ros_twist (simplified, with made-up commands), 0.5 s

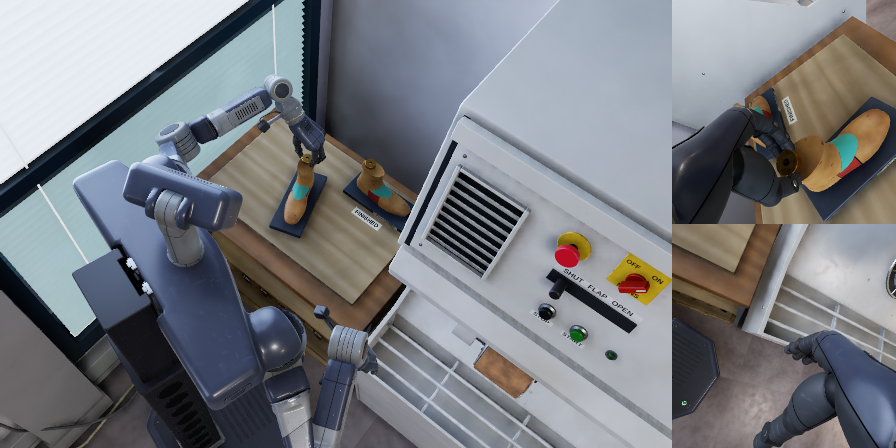R 223 -270 238, -42 0 -91, 91 0 -42, 96, tips 15 -12 123, 21 106 124, 4 106 125, -13 107 122, -28 104 102. L 529 306 173, 0 1 -100, -34 94 1, 24, tips 16 -26 124, 24 -65 126, 6 -65 125, -9 -40 61, -21 -40 55. Base. Camera -112 -570 1666, 33 38 -86, 81 -59 6

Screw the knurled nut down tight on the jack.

right_twist: {linear: {x: 0.000, y: 0.000, z: 0.000}, angular: {x: 0.00, y: 0.00, z: 0.00}}
right_gripper: {position: 0.096}
right_thumb: {thumb_x: 0.000, thumb_y: 0.000, thumb_z: 0.000}
right_index: {index_x: 0.000, index_y: 0.000, index_z: 0.000}
right_middle: {middle_x: 0.000, middle_y: 0.000, middle_z: 0.000}
right_ring: {ring_x: 0.000, ring_y: 0.000, ring_z: 0.000}
right_little: {little_x: 0.000, little_y: 0.000, little_z: 0.000}
left_twist: {linear: {x: 0.001, y: -0.002, z: 0.000}, angular: {x: 0.00, y: 0.00, z: -1.82}}
left_gripper: {position: 0.009}
left_thumb: {thumb_x: 0.000, thumb_y: 0.000, thumb_z: 0.000}
left_index: {index_x: 0.000, index_y: 0.000, index_z: 0.000}
left_middle: {middle_x: 0.000, middle_y: 0.000, middle_z: 0.000}
left_ring: {ring_x: 0.000, ring_y: -0.002, ring_z: -0.006}
left_little: {little_x: 0.000, little_y: -0.001, little_z: -0.003}
cmd_vel: {linear: {x: 0.000, y: 0.000}, angular: {z: 0.000}}
